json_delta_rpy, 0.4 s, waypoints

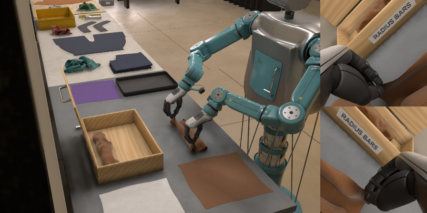R 536 -99 913, 1 0 -100, 100 1 1, 0, tips 15 43 123, 20 55 124, 5 54 124. L 533 117 912, 2 0 -100, -100 -1 -2, 0, tips 15 -40 123, 21 -55 125, 4 -53 124. Base. Camera 1075 1195 1736, -30 -82 -48, -94 34 0

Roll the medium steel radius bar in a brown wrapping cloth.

{"right": {"position": {"x": -32.2, "y": -0.4, "z": 1.2}, "rotation": {"roll": 0.0, "pitch": 0.2, "yaw": 0.0}, "grip": 0.01, "thumb": {"thumb_x": 1.7, "thumb_y": 11.9, "thumb_z": -4.9}, "index": {"index_x": -0.4, "index_y": -9.8, "index_z": -3.9}, "middle": {"middle_x": 0.1, "middle_y": -2.6, "middle_z": -1.1}}, "left": {"position": {"x": -33.1, "y": 0.1, "z": 1.6}, "rotation": {"roll": 0.0, "pitch": 0.2, "yaw": 0.0}, "thumb": {"thumb_x": 1.3, "thumb_y": -15.0, "thumb_z": -6.0}, "index": {"index_x": -0.6, "index_y": 10.0, "index_z": -3.9}, "middle": {"middle_x": 0.2, "middle_y": 2.7, "middle_z": -1.2}}, "base": {"forward": 0.0, "left": 0.1, "turn_left": 0.0}}
